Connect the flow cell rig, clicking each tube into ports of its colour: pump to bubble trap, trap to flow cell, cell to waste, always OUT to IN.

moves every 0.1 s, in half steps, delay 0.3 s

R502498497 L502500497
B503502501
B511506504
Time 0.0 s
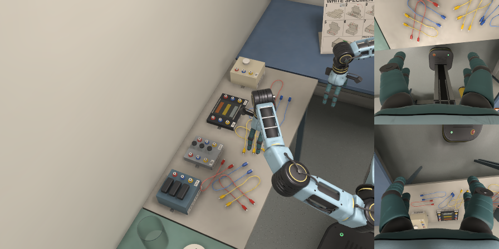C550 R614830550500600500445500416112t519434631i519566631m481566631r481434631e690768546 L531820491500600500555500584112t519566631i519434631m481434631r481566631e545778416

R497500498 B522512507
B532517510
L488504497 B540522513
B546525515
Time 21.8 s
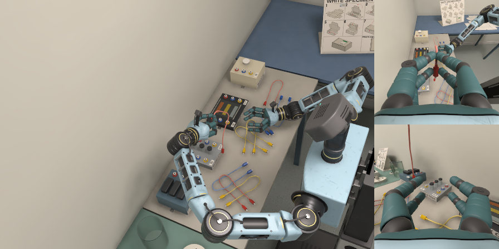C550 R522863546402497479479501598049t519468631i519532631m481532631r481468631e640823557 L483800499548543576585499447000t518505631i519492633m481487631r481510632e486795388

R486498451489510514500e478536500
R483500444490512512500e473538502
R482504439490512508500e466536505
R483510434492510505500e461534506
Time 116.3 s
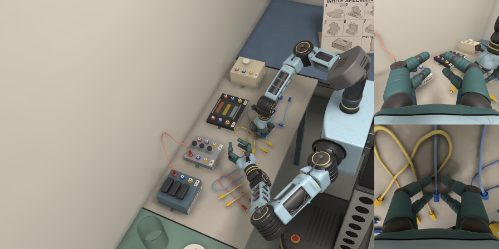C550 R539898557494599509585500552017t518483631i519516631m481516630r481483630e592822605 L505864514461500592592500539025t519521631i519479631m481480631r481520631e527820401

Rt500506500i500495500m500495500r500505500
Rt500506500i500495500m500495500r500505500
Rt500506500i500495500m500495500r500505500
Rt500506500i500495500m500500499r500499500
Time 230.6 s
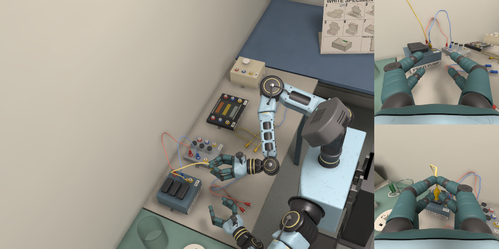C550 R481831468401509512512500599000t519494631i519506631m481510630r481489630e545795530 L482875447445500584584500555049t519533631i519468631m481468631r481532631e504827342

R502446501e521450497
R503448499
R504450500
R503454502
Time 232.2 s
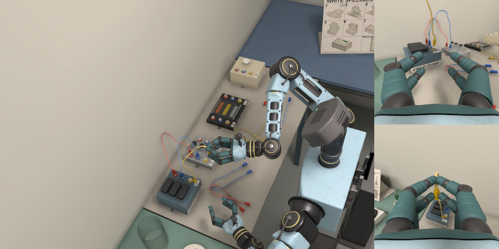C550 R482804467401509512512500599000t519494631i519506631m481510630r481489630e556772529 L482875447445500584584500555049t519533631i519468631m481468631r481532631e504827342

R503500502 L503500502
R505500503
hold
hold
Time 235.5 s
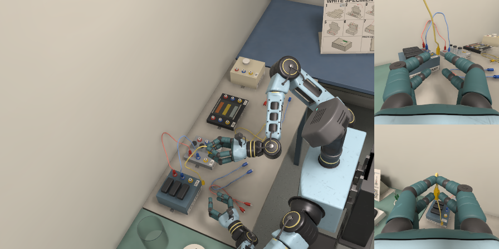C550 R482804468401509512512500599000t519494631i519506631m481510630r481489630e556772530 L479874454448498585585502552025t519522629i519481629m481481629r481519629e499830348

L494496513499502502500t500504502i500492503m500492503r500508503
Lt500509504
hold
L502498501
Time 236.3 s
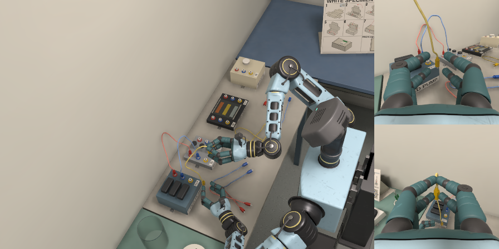C550 R482804468401509512512500599000t519494631i519506631m481510630r481489630e556772530 L473871466453496588588506547024t519521631i519480631m481480631r481520631e495831354

L495498516498506496500t500502500
L493498519498508496500
L490498522e485494519
L490498527
L492498523
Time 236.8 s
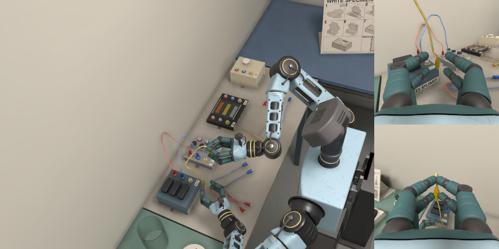C550 R482804468401509512512500599000t519494631i519506631m481510630r481489630e556772530 L472871467455497589589505545030t519523631i519477631m481477631r481523631e495831354

L494498517
L498498511
hold
hold
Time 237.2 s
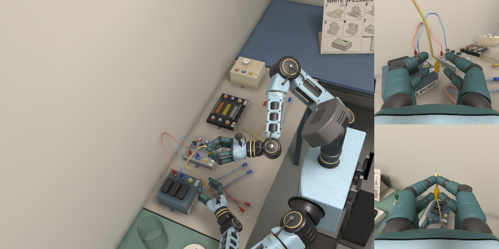C550 R482804468401509512512500599000t519494631i519506631m481510630r481489630e556772530 L470871471457498590590505543030t519523631i519477631m481477631r481523631e493830358

hold
Rt499532476 L503500502500498500500t500499500i500501500m500501500r500499500
L505500503499494502500t500492498i500511497m500512497r500488497
L505500503499492502500t500499500i500501500m500502500r500498500
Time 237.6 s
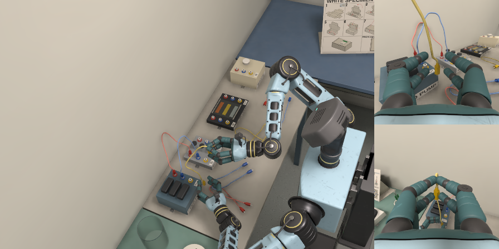C550 R482804468401509512512500599000t519494631i519506631m481510630r481489630e556772530 L470871472457498590590505543030t519523631i519477631m481477631r481523631e492831359

L505500503499490502500t500490497i500515495m500515495r500485495
L502500508499494502500t500502501i500497501m500496501r500504501
L499498513
L496498514
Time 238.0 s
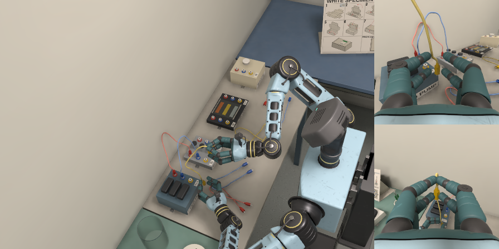C550 R482804468401509512512500599000t520494631i519506631m481510630r481489630e556772530 L470871473455498589589505545020t519519630i519482630m481483630r481517630e492831359

L497498512
hold
hold
hold
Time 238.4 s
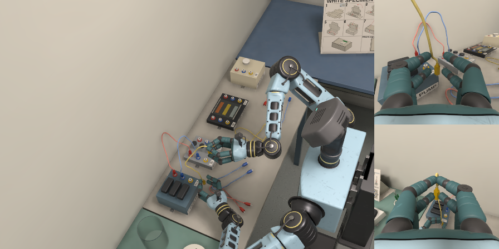C550 R482804468401509512512500599000t520494631i519506631m481510630r481489630e556772530 L469871474452498588588506548023t519520631i519481630m481481631r481519631e492832361

Lt500495500i500504500m500505500r500495500
hold
Lt500494500i500504500m500505500r500495500
Lt500494500i500504500m500505500r500495500
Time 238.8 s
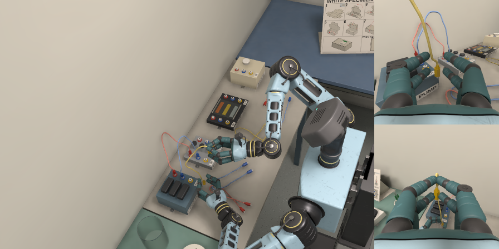C550 R482804468401509512512500599000t520494631i519506631m481510630r481489630e556772530 L469871475452498588588506548025t519521631i519480631m481479631r481521631e491832362

Lt500494500i500504500m500505500r500495500
Lt500494500i500504500m500505500r500495500
Lt500494500i500504500m500505500r500498500
Lt500494500i500504501m500500499r500500499
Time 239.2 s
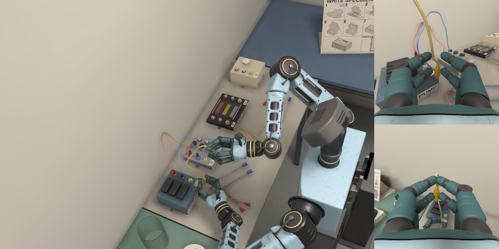C550 R482804468401509512512500599000t520495631i519506631m481510630r481489630e556772530 L469871475452498588588506548013t519514631i519484631m481485631r481515631e491832362

Lt500494499i500504500m500499499r500500499
Lt500494500i500505500
Li500506500
Lt500495499i500507499
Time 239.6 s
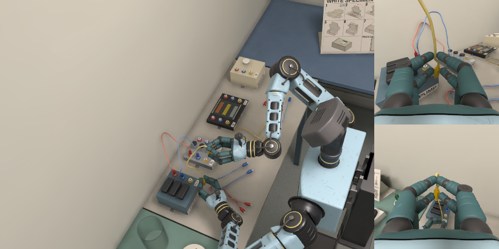C550 R482804468401509512512500599000t520495631i519506631m481510630r481489630e556772530 L469871475452498588588506548003t519507631i519488631m481488632r481514632e491832362

Lt500485492i500521489m500519492r500481492
Lt500473482i500537474m500535478r500465478
Lt500466473i500546459m500543465r500456464
Li500544461
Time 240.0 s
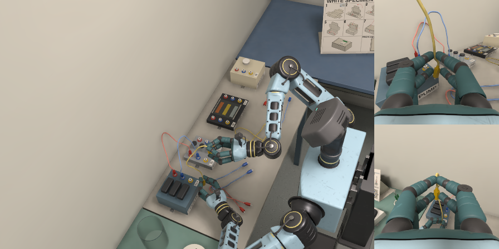C550 R482804468401509512512500599000t520495631i519506631m481510630r481489630e556772530 L469871475452498588588506548000t519505633i519489633m481486631r481514631e491832362

Lt500469475
hold
Rt499530478
hold
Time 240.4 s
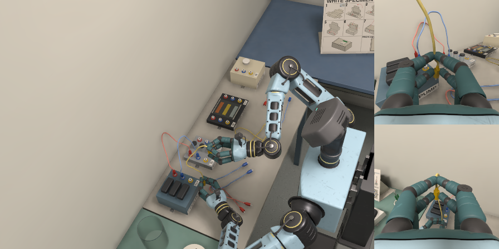C550 R482804468401509512512500599000t519496630i519506631m481510630r481489630e556772530 L469871475452498588588506548000t519502631i519491631m481490630r481511630e491832362

hold
hold
hold
R498502525 L498496503503498495500
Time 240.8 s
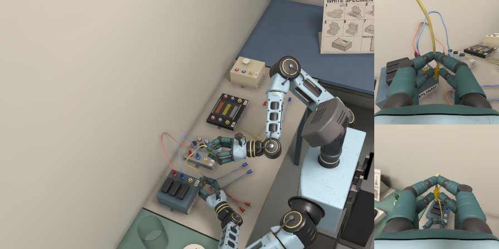C550 R482804468401509512512500599000t519496630i519506632m481510630r481489630e556772530 L469871475452498588588506548000t519502631i519491631m481490630r481511630e491832362

R494506553 L493490507505496489500
R487510587501498503500e549504560 L488486511509492475500
R485514609e567498566 L485482516514486464500
R484514622501498503500 L485482516521480456500
R485518623499498502500 L483482515525476454500
R485528621499496502500 L483482515523470460500
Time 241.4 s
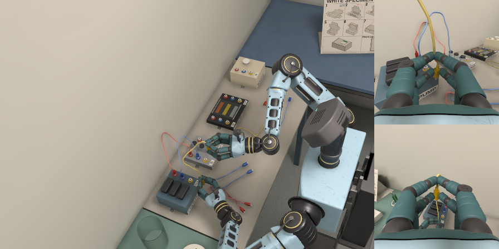C550 R481805473401509512512500599000t519496630i519506632m481510630r481489630e560773535 L468870476451498587587501549000t519502631i519491631m481490630r481511630e491832362

R485544616501496503500 L483484515520464468500
R488566604501496503500 L483486515515456481500
R492586587501496503500 L483488515506450494500
R494602565501496503500e512584536 L485492516495444508500
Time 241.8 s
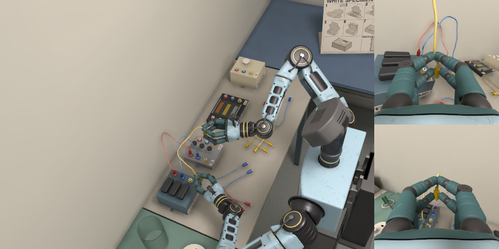C550 R477808495401507510510500600000t519496630i519506632m481510630r481489630e573776548 L464867479440502580576471558000t519502631i519491631m481490630r481511630e491834365

R498612544501496503500e499586528 L488494516484440518500
R501614529501498503500e486578515 L488498516476436523500
R504610517500498504500e480568509 L488500516469436526500t500470476
R505612508501496503500e474564500 L485502516465438525500
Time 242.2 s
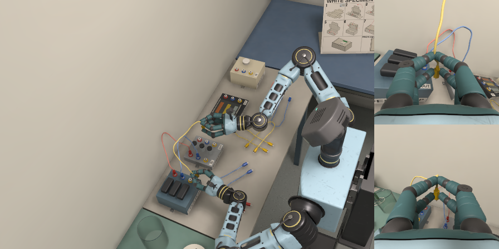C550 R475821511400505507507500600000t519496630i519507632m481510630r481489630e579788556 L460865481421503561556463574000t519501631i519491631m481490630r481511630e490840376

R505614503501496503500e477572499 L483502515464442522500
R504620500501496503500e481590497 L483506513470452514500e523512576
R504622500e485596493 L482510510476466508500e521506571
R504618500e488590490 L487514506485480502500
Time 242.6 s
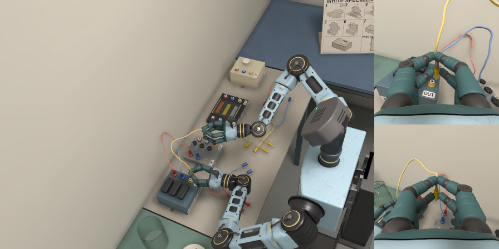C550 R475840515400503505505500600000t519496630i519507632m481510630r481489630e577800558 L457865483404498529529483594000t519501630i519491631m481490630r481511630e492846396

R506606499e494586487 L493518503493488500500
R506578499 L498514499
R503550499 L501510498
R503524499
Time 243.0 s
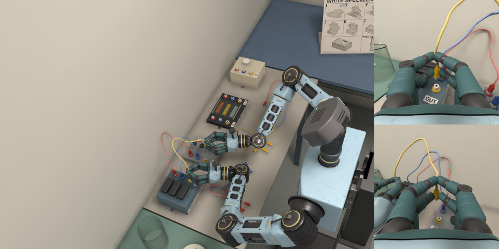C550 R475861516400502504504500600000t519496630i519507632m481510630r481489630e574815557 L454867485400494507507499600000t519501630i519491631m481490630r481511630e496848409

hold
hold
hold
hold
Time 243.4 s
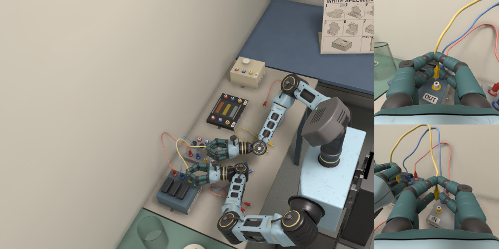C550 R475872516400502503503500600000t519496630i519507632m481510630r481489630e573823556 L453869485400495505505500600000t519501630i519491631m481490630r481511630e497849410

hold
R499498497
R499498494 L499498494
hold
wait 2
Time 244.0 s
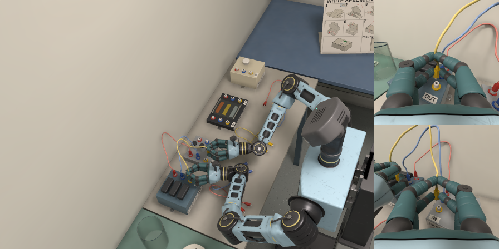C550 R475872516400502504504500600000t519497630i519507632m481510630r481489630e573824556 L453869485400495505505500600000t519501630i519491631m481490630r481511630e497849410

R501498498
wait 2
L503502499
L504504500
L505506503
L505506503
L504506500
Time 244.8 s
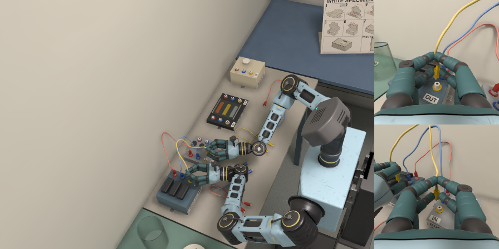C550 R475872515400502503503500600000t519497630i519507632m481510630r481489630e573824556 L453869485400495505505500600000t519501630i519491631m481490630r481511630e497849410

L503508499
L501508498500502500500
L501508498
L501506498
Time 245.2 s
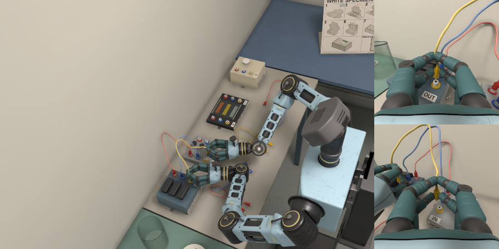C550 R475872516400502504504500600000t519497630i519507632m481510630r481489630e573824556 L454870486400495505505500600000t519501630i519491631m481490630r481511630e498849411

L502506497
L502504497499500494500
L502504494498500492500
L503504492500500488500
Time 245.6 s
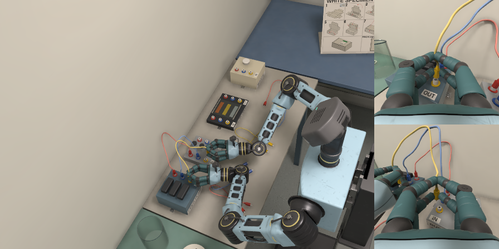C550 R475872516400502504504500600000t519497630i519507632m481510630r481489630e573824556 L454872486400494506506500600000t519501630i519491631m481490630r481511630e498850411

L504504490500500488500
L504508490
L503512492
L503518495
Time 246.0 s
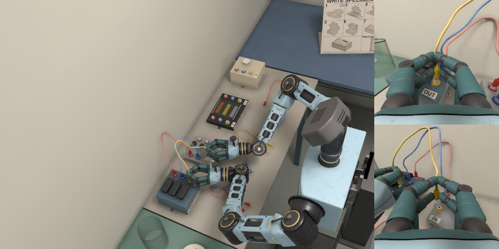C550 R475872516400502504504500600000t519497630i519506632m481510630r481489630e573824556 L454872486400498506506500600000t519501630i519491631m481490630r481511630e498850410

L503524495
L503528495
L502530494
hold
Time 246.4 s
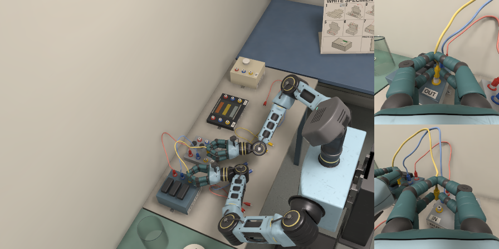C550 R475872516400502504504500600000t519497630i519506632m481510630r481489630e573824556 L454873485400500506506499600000t519501630i519491631m481491630r481512631e498850410

hold
hold
L502510497
L502502497
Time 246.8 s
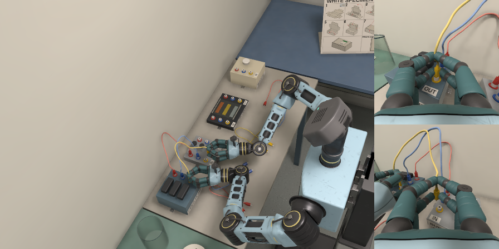C550 R476872515400502503503500600000t519497630i519506632m481510630r481489630e573824556 L454874485400500506506499600000t519501630i519491631m481491630r481512631e498850410

L502496497
L502494497
L502494497
L502494497
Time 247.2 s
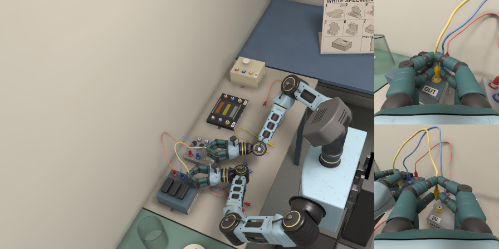C550 R475872515400502503503500600000t519497630i519506632m481510630r481489630e573824555 L454874485400500506506499600000t519501630i519491631m481491630r481512631e498850410

hold
hold
hold
L502498497
hold
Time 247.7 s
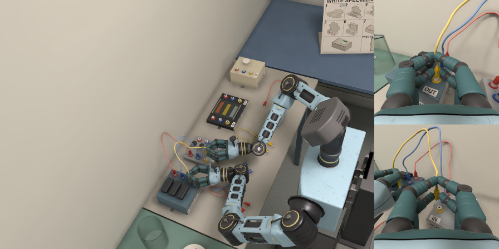C550 R475872516400502504504500600000t519497630i519506632m481510630r481489630e573824556 L453874485400502506506500600000t519501630i519491631m481490630r481512630e498850410

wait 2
Lt499472478i500542464m500539468r500458467
Lt499485489i500529481m500527483r500470482
Lt500505498i500506496m500505497r500492496
Lt500515501i500492500m500493501r500504500
Lt500515501i500490501m500492501r500505500
Lt500513501i500490501m500493501r500504500
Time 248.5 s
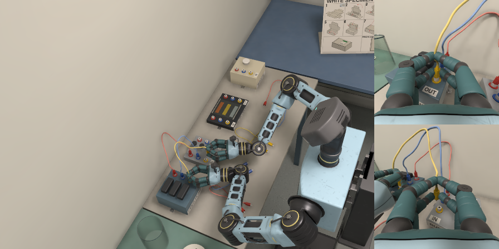C550 R475872516400502504504500600000t519497630i519506632m481510630r481489630e573824556 L453874485400501506506500600000t519501630i519492631m481490630r481512631e498850410

Lt500504500m500497500
Lt500499500i500499500r500501500
R498500499500502500500 L508496498i500501500m500501500
R493502500500508500500 L528488497r500499500
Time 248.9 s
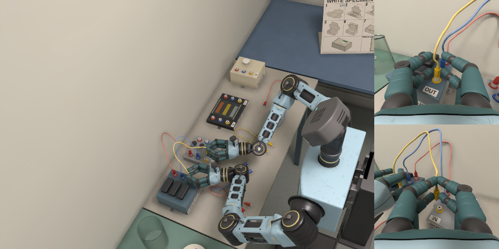C550 R475872516400502503503500600000t519497630i519506632m481510630r481489630e573824556 L454874485400501506506500600018t519518631i519484631m481483631r481517631e498850410

R487506501502518501500t500529478 L545482493500510500500t500504500i500497500m500496500r500503500
R485508502502532501500 L546482487502534501500
R484508499502544501500 L538484477502558501500
R483510496500554500500 L528486463498572503500
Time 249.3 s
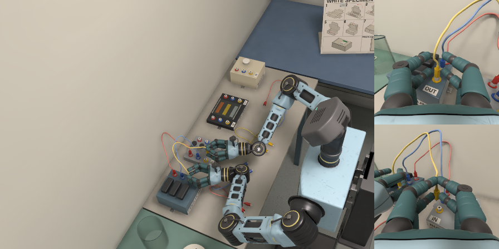C550 R475872516400502505505500600000t519497630i519506632m481510630r481489630e572824555 L455873485400502506506500600018t519517631i519483631m481483631r481517631e498850409

R484516495500556500500 L529484454494576506500r500501500
R489526495500552500500 L538478451491572506500
R496528495500540500500 L545474455493562503500
R501520498500526500500 L539478468499542497500
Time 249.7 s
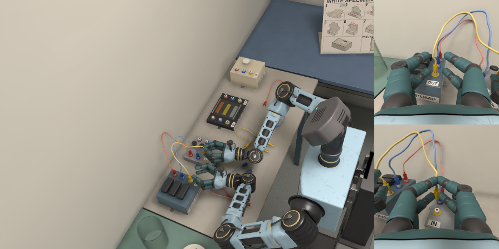C550 R472874517404501527527500596000t519497630i519506632m481510630r481489630e566830550 L462870483405501532532500595025t519521631i519479631m481479631r481520631e492847396

L526486481504524493500
L514492492
R502500501
hold
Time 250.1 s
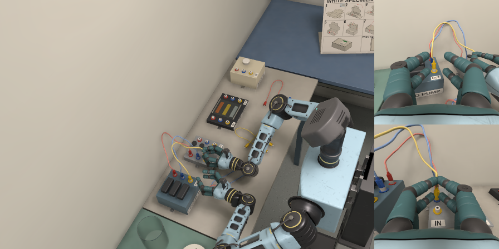C550 R470878517413501550550500587000t519497630i519506632m481510630r481489630e559838540 L468867476423501564564504577026t519521631i519479631m481479631r481521631e489837375

hold
hold
hold
L503500502
